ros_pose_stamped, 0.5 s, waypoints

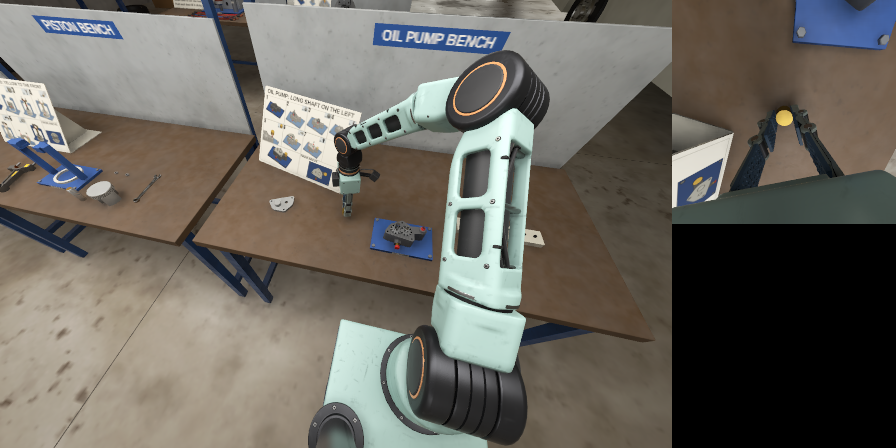R 511 228 32, -1 -1 -100, -94 -33 1, 26. Base. Camera -9 151 672, 56 13 -82, 22 -98 0
pose: {position: {x: 0.5107, y: 0.2279, z: 0.0324}, orientation: {x: 0.815, y: -0.579, z: -0.001, w: 0.005}}
gripper: {position: 0.0260}
base: {forward: 0.0000, left: 0.0000, turn_left: 0.000}

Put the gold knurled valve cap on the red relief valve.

pose: {position: {x: 0.5006, y: 0.1815, z: 0.0949}, orientation: {x: 0.863, y: -0.505, z: 0.000, w: 0.002}}
gripper: {position: 0.0002}
base: {forward: -0.0002, left: 0.0003, turn_left: 0.000}
